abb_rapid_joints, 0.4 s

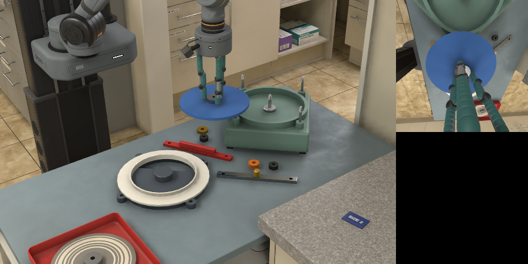R joints 6 -46 31 93 -18 66 -114, 516 229 196, 0 -1 -100, 69 72 0, 41. Torso joints 805. Base. Camera 1739 -596 993, -72 45 -53, 55 84 -3
MoveAbsJ [6.4,-46.0,30.7,93.2,-18.3,66.1,-114.4], vmax, fine, tool0;
g_MoveTo 41.0;
Set_torso [805.5];
Set_base [0.0,0.0,0.0];

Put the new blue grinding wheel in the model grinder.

MoveAbsJ [6.6,-46.1,30.2,93.4,-18.3,66.3,-114.5], vmax, fine, tool0;
g_MoveTo 35.5;
Set_base [-0.2,111.3,-0.1];
